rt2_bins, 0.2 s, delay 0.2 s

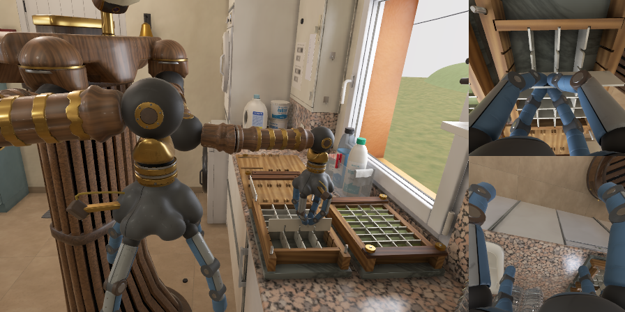R 615 -470 323, 0 0 -100, 0 100 0, 195, tips 0 -110 179, 109 0 179, 0 109 179, -109 0 179. L 726 146 136, -1 -2 -100, -25 -97 2, 7, tips 0 13 178, 12 0 178, -1 -14 178, -13 0 179. Base. Camera 895 -788 697, -41 84 -35, 89 45 4

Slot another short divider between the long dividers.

0 128 128 128 128 128 128 0 128 128 128 128 128 128 128 128 128 128 128 128 127 128 126 128 128 128 255 128 128 128 128 127 128 128 128 128 128 129 127 128 128 128
